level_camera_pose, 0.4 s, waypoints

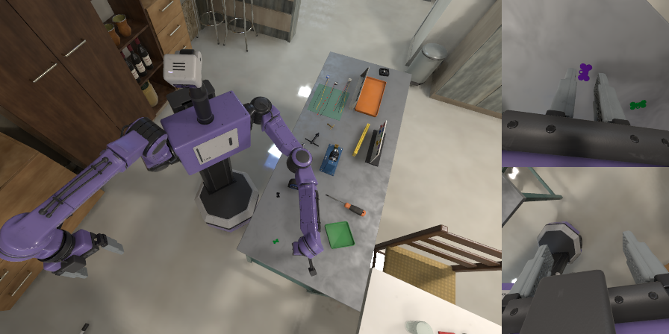R -412 661 53, 17 98 -13, -82 7 -56, 94. L 211 1079 122, 0 100 0, -100 0 2, 26. Base. Camera 1119, -1 89 45, 100 1 0
R397665263517598487418507444094 L553770281500600500400500502026 B500500500

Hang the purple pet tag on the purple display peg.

L553777280500600500400500502026
